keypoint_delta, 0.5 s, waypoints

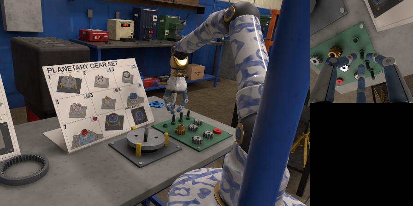R 108 372 998, -1 100 0, 22 0 98, 27, tips 0 -21 147, 19 11 147, -19 11 146. Base. Camera 444, 2 33 94, 100 -7 0

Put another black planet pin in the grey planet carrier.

R505506504501500506499500497t500500500i500500500m500500500
